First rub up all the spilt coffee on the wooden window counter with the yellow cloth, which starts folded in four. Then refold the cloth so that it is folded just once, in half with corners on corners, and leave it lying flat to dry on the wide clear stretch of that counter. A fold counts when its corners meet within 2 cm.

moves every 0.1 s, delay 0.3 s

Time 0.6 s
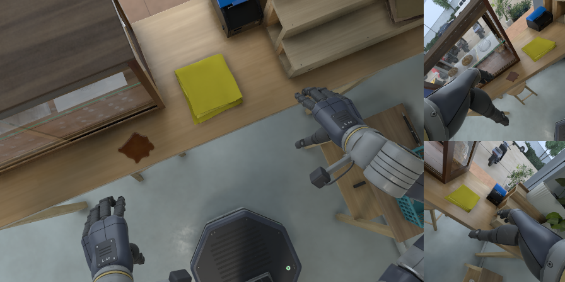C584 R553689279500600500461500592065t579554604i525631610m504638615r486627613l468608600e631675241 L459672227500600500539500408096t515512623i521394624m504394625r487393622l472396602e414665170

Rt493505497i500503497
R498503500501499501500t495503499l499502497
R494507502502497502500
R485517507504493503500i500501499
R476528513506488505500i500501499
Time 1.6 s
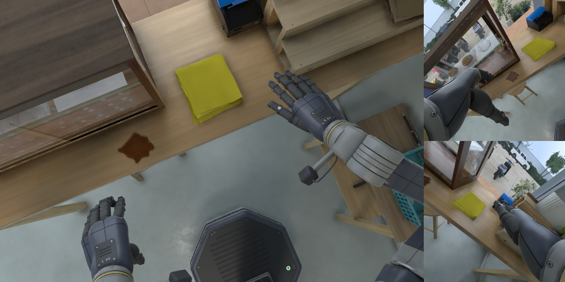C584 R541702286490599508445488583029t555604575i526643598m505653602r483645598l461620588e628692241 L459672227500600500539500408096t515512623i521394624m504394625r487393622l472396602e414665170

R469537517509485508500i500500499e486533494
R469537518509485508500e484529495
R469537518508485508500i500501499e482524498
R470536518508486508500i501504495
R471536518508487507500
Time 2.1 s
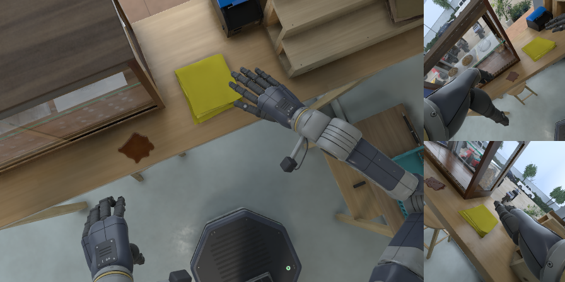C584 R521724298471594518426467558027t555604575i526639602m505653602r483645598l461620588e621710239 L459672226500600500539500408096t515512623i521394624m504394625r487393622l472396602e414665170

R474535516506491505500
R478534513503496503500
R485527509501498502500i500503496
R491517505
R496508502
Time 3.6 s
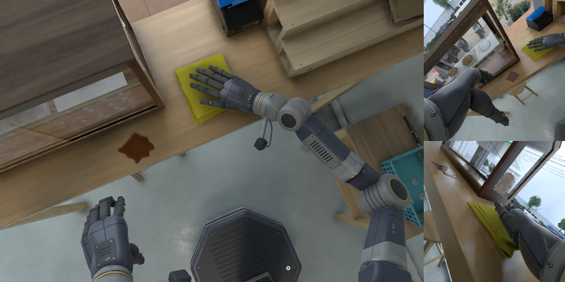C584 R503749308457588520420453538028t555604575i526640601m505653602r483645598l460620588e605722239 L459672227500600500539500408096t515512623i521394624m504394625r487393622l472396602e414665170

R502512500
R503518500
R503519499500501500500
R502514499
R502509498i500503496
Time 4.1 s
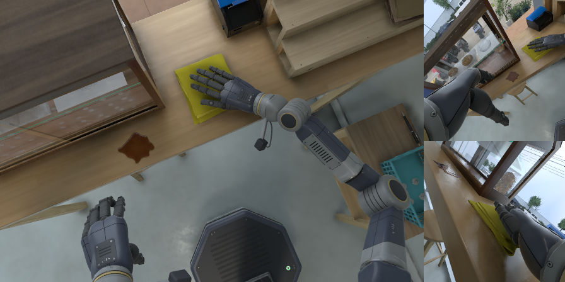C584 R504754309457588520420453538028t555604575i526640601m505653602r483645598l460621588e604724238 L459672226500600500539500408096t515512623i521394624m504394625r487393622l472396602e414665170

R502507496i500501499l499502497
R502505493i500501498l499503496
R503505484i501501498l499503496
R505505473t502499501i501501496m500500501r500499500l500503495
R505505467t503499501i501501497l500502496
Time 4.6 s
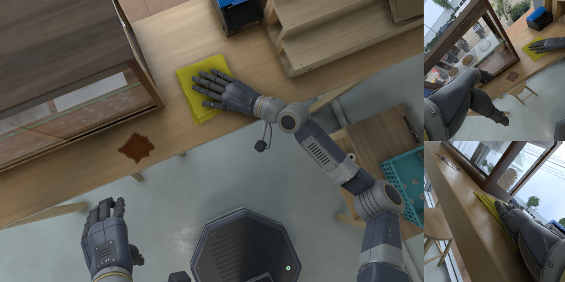C584 R504756308457588521421452538029t554605574i526643597m505653601r483645597l460622587e604726236 L459672226500600500539500408096t515512623i521394624m504394625r487393622l472396602e414665170

R503505465i501501496l500502495 L501499498
R496504464t503498501i501500499l500502495
R485505462t504498501i500499502m500499502r500499501l499503494
R474505463i500500502l499502496
R466505467t504498501i499499503m500499501l500501499
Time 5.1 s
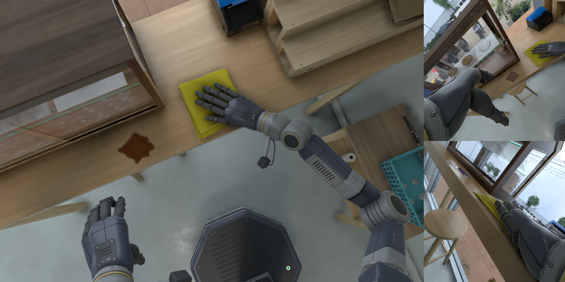C584 R506756294457588521421452539029t554605574i527645594m504654601r482645597l460624584e609732225 L459672226500600500539500408096t515512623i521394624m504394625r487393622l472396602e414665170

R461505472m500499501r500499502
R457505477t504497502m500499500
R455505479i500499501m500499500
R456506480t503498502m501499499
R456506480i500499501m501499499
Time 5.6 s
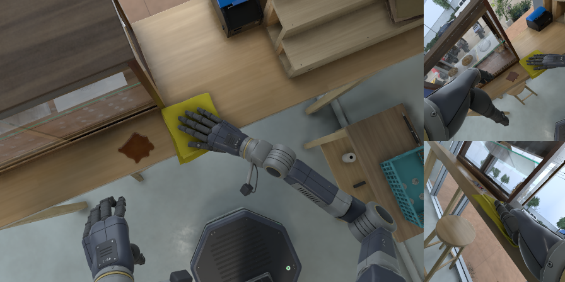C584 R488757277456587521422451538029t556604574i527644596m504653603r482645597l460625583e598739221 L459672226500600500539500408096t515512623i521394624m504394625r487393622l472396602e414665170

R455506479m501499499
R455506479m501499498
R455506480m501500497
R455506480m501501495r501499501
R456506480t501498502
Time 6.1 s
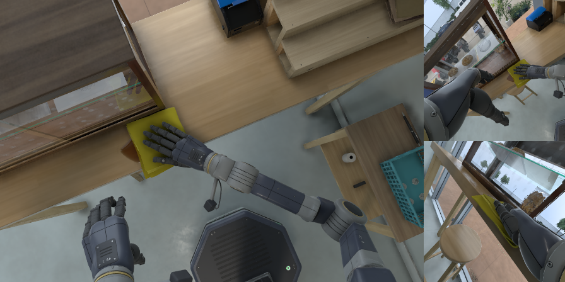C584 R466757268455587521422451538029t556604574i527644596m504653603r482645597l460625583e580740224 L459672226500600500539500408096t515512623i521394624m504394625r487393622l472396602e414665170

R462506482i501499501m500500499
R471506485m500499503
R493506494i501498502
R520506505m500499504r500498502
R539506512m499498504
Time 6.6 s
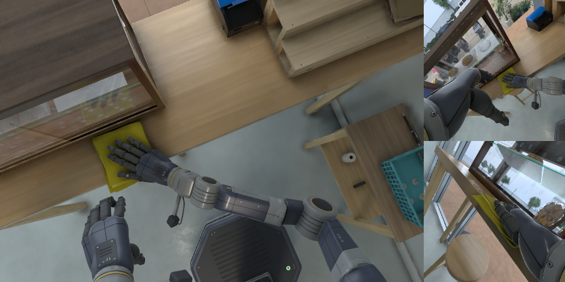C584 R444757259456587520422451538030t556604574i526644596m505654598r482645597l460625583e563736225 L459672226500600500539500408096t515512623i521394624m504394625r487393622l472396602e414665170

R548506516m499499502
R541506514t499499503m499499502
R528506509r499498503 L502499500
R504506500i498498503m498498502r498498503
R478506491t498500502
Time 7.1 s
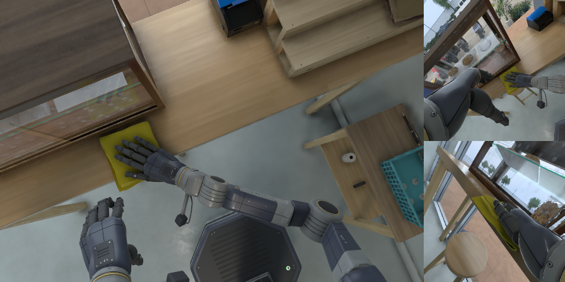C584 R459757263456587521421451537031t558603574i528644596m505654601r484645597l460625583e576741222 L459672226500600500539500408096t515512623i521394624m504394625r487393622l472396602e414665170

R462506484499500497500t498500502i498498503 L500500500
R456507481
R465507484t501498502m501498502
R481507491i501498502m502498502r501498502
R505507502t501498502i502497502r502498502 L501500499
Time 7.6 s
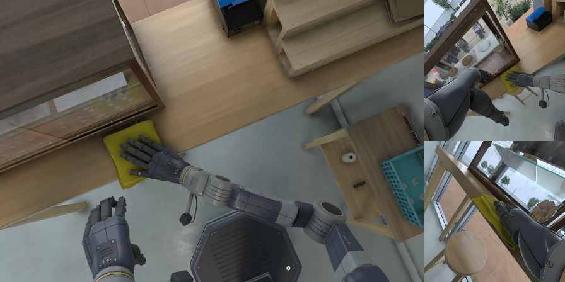C584 R448757259455587521421451538029t555604574i525644597m502654601r481645597l460625583e567739223 L459671227500600500539500408096t515512623i521394624m504394625r487393622l472396602e414665170

R527507512m503498502r502498502
R541507520
R547507523
R548507523 L502499501
R547507521t497500503m499499502
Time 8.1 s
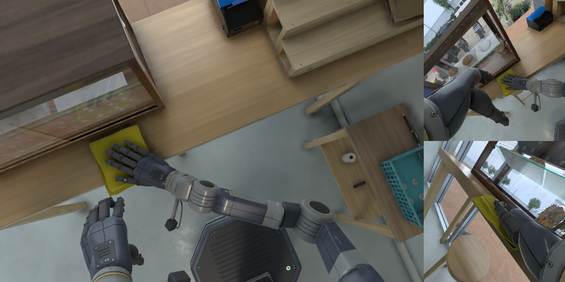C584 R450757260456587521421451537030t558603574i528643596m506653601r483645597l460625583e571740223 L458672226500600500539500408096t515512623i521394624m504394625r487393622l472396602e414665170

R546507520t496500503r498498502
R547507520i498498503m498498503 L501500500
R547507520t495500503
R547506520i498498503
R539506516
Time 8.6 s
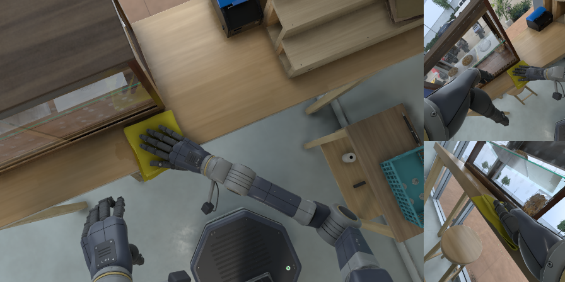C584 R476757271456587521421451537029t556604574i528643596m505654602r483645598l460625583e588742218 L458672226500600500539500408096t515512623i521394624m504394625r487393622l472396602e414665170

R527506511r499498502
R515506507m499498502
Rt498499503
R504506502
Ri498498503
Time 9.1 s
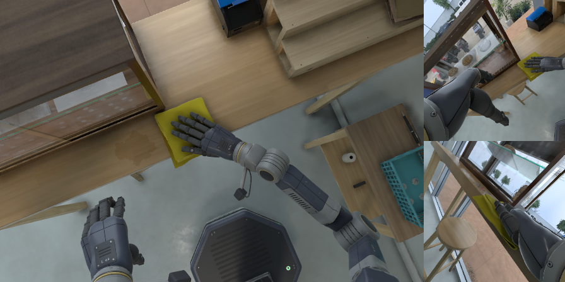C584 R492757278456587521421451537029t555604574i527643597m505654602r482645598l460625583e596743214 L459672226500600500539500408096t515512623i521394624m504394625r487393622l472396602e414665170

hold
R507506503499503498500
R513506506498505498500
R521505509498510497500t498499503i499498502
R527505512498515497500
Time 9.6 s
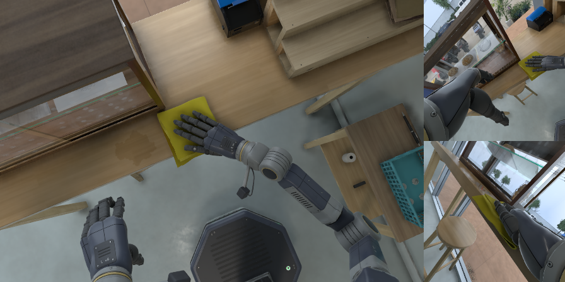C584 R492757278456587522421451537029t555604574i527644597m504653602r482644598l460625583e596743214 L459672226500600500539500408096t515512623i521394624m504394625r487393622l472396602e414665170

R525505513498518497500i499498501
R517505510498519498500r499499501
R510505508498520498500m499498502
R508505508499520498500t498499502
R505505507499520498500
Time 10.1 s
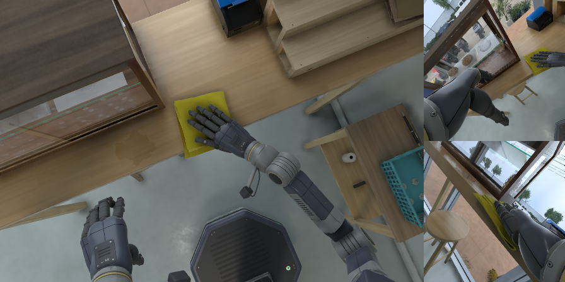C584 R502756283463588529431453554029t556604575i527643597m504653602r482644598l460625583e592747203 L459672226500600500539500408096t515512623i521394624m504394625r487393622l472396602e414665170

R502505507498519498500
R498505506498519498500
R496505506499520498500t499500501
R494505505499520498500i499500501
R493505505499520498500
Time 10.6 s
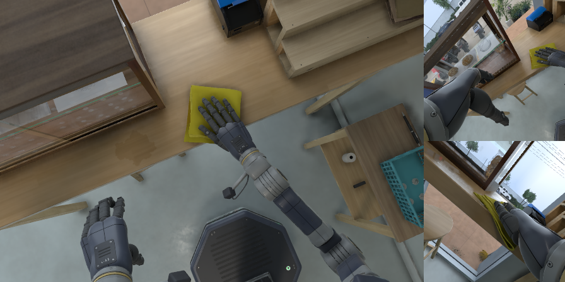C584 R503756287476588540455453576029t554603575i526643597m504653602r482644598l460625583e586749201 L459672226500600500539500408096t515512623i521394624m504394625r487393622l472396602e414665170

R493505506499520499500t500499501r500500501
R494505506499519499500t501499501m499499501
R493504505498519498500i500499501
R491504505498520498500t502499500r500499500
R489505504499520499500r500501499
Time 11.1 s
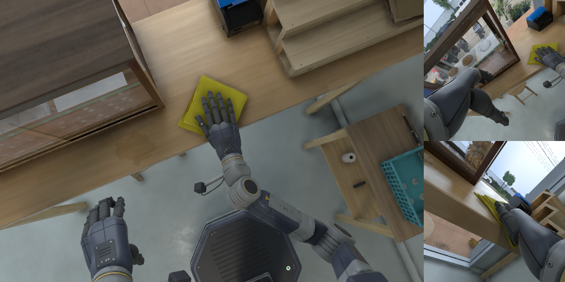C584 R499756289490588546481453586029t553604575i526644597m504653602r482645597l460625583e578746211 L459672226500600500539500408096t515512623i521394624m504394625r487393622l472396602e414665170

R488505504499519499500i501499501r500500499
R487504504498519499500t501499501r500499501
R487504504498519499500t501499501m499499501r500499501
R486504503498518499500t500499501
R486503503498518499500t499500501
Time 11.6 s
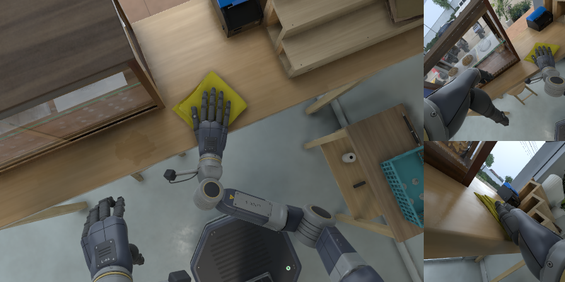C584 R494756291506588547511453587029t553605574i526643597m504653602r482645597l460625583e560737222 L459672226500600500539500408096t515512623i521394624m504394625r487393622l472396602e414665170

R489503502499515498500t498500502
R493503501499511499500t498500502i501499501r501499501
R497496500498506499500t501499502
R499486500498502499500i501499501m500499502r501499501
R501475498500500499500t502499500m501500501
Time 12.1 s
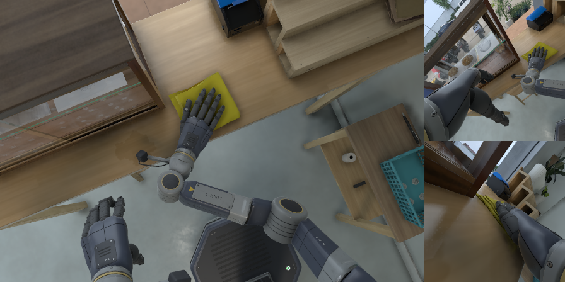C584 R487756293521588543537452580028t550606574i526643597m503653602r482645597l460625583e541725225 L459672226500600500539500408096t515512623i521394624m504394625r487393622l472396602e414665170

R503465493502497500500t503500499m501501499
R505462486504494499500t504500499i500501499r499500500
R507463479506491498500
R508464475507489497500
R508464474507488497500t499500500
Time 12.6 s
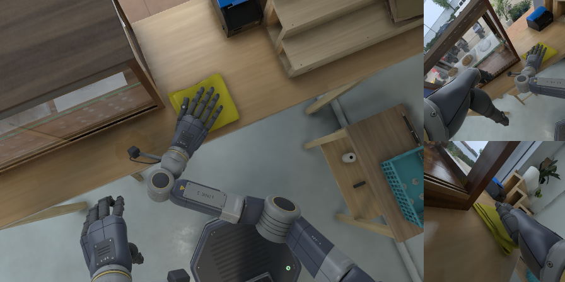C584 R487742290521587545535451580029t554604575i527643597m504653602r483644598l460625583e542725226 L458672227500600500539500408096t515512623i521394624m504394625r487393622l472396602e414665170

R507469477506489498500t501500500
R506477482505492498500
R504486489503495499500t501500500
R502494495
hold
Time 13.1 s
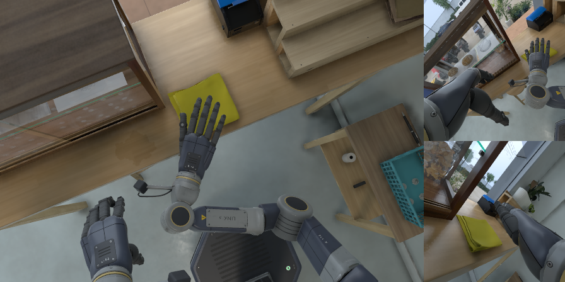C584 R490726279515581557518441579030t555604575i527644597m504654602r482644598l460625583e551731226 L459672226500600500539500408096t515512623i521394624m504394625r487393622l472396602e414665170

Rt501500500
Rt499500500l500499501
Rt504498501i499498503m500499501
Rt517483511i497489512m500492508r501498502l500498502
Rt521454529i496481518m500477517r502488511l502495506
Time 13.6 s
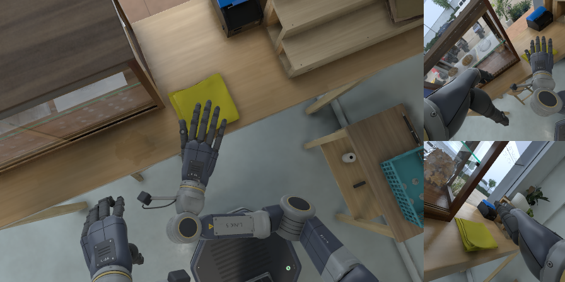C584 R490723277513579559515439578030t557604575i527644597m504654602r482644598l460625583e551731226 L458672227500600500539500408096t515512623i521394624m504394625r487393622l472396602e414665170

Rt501426544i495472521m500466519r504482515l506490511
Rt459410540i497474516m500464514r504475517l510485515
Rt444426523i498481510m500475507r503475513l509488511
Rt456457506l505493506
Rt479480497r501489504l502496503
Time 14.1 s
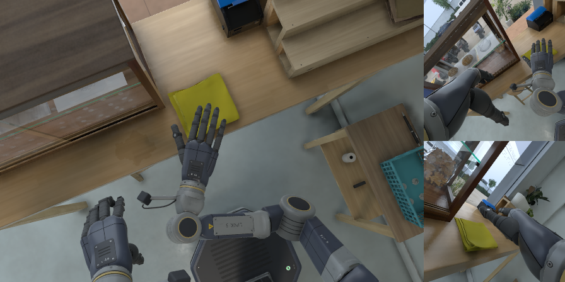C584 R490723277513580559515439578059t573549610i522620617m504625621r485630610l464617592e551731226 L459672226500600500539500408096t515512623i521394624m504394625r487393622l472396602e414665170

Rt489496499i500498501m500498501l502496503
Rt494503501i500497501r500494501l501495503
R501499499501500500500t496513503i500494502m500496501r500493500l501494503
R501500499502498500500t499504500i500494501m500495500l501497502
R502501498503497500500t500501499i500494500m500495499r500495500
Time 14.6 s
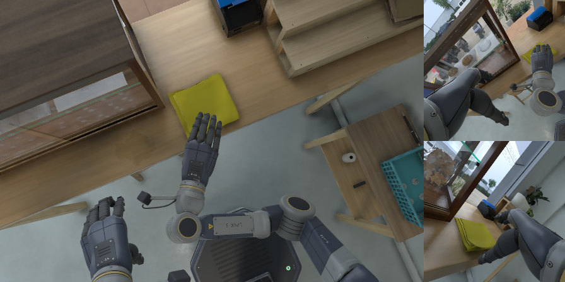C584 R490723277513580559515439578096t516491624i521605624m504606626r487606621l471604602e551731226 L459672226500600500539500408096t515512623i521394624m504394625r487393622l472396602e414665170

R502501498504496500500t500498498m500491499r500494500l501495503
R502502497505494500500t500502500i500496500m500495500r500494500l500498501
R502503497506493500500t500505500i500495500m500495500r500494500l500493503
R502503497507493500500t500506500i500494500m500495500r500495500l500497501
R502503496507493501500t500504500r500494500l500493503
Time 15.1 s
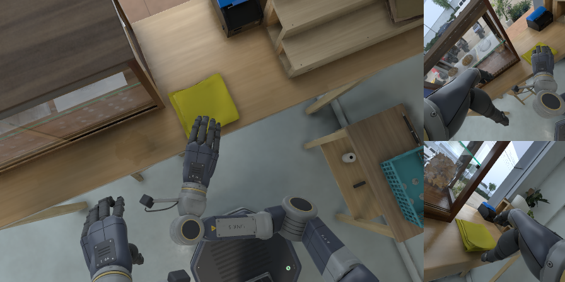C584 R490724277510576564511435575085t515497624i521597625m504597625r487597621l472598605e555734225 L458672226500600500539500408096t515512623i521394624m504394625r487393622l472396602e414665170

R502503497506493501500t500505500i500495500m500494500r500494500l500494502
R502502497506493500500t500505500i500495500m500495500r500495500l500492502
R502502497507493500500i500494500m500494500r500495500l500493501
R502503497507493500500t500509500i500495500m500494500r500495500l500495500
R502503497507493500500t500505500i500494500m500494500r500494500l500496500
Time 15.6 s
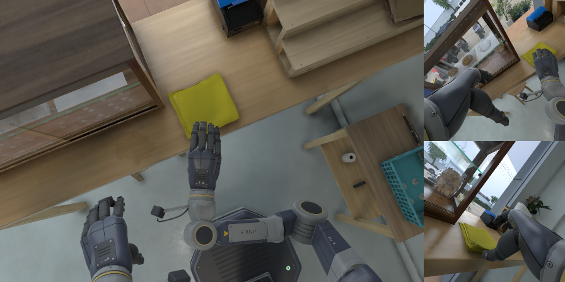C584 R490726276500567574500426567068t515505625i521588625m504589625r487587621l472588609e564739222 L459672226500600500539500408096t515512623i521394624m504394625r487393622l472396602e414665170

R502503497506493500500t500510500i500495500m500490500r500495500l500496500
R502502498504495500500t500503500i500495500m500495500r500495500l500495500
R501501498503497501500t500503500i500495500m500495500r500495500
R501500499t500499500i500498500m499500500
Rt500512498i500494499m500496499l500499500
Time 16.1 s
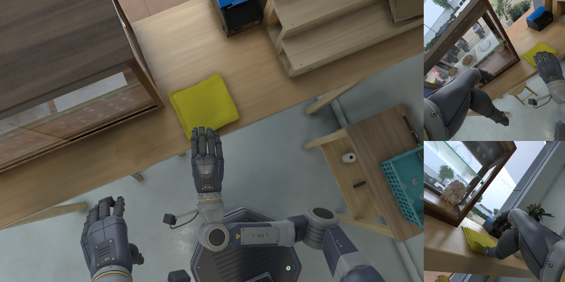C584 R490727275491558581492419558048t515515625i521580625m504578625r488579621l472580609e573743217 L459672226500600500539500408096t515512623i521394624m504394625r487393622l472396602e414665170

Rt499503500i500498500m500498500
Rt500514498i500492499m500495499
Rt500497501i500501501m500500501
hold
hold
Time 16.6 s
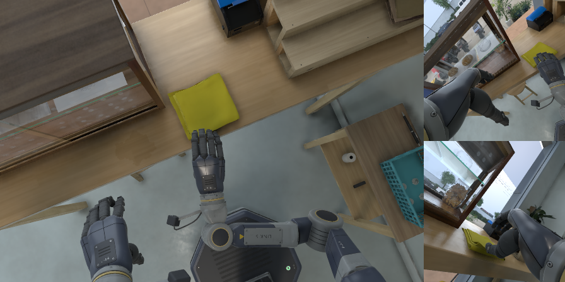C584 R490727275489557581492418557038t515521624i521574625m504575625r488576621l472578609e573743217 L459672226500600500539500408096t515512623i521394624m504394625r487393622l472396602e414665170

Rt500497500i500501500
R502500499
hold
hold
R501500500r500499500l500499500
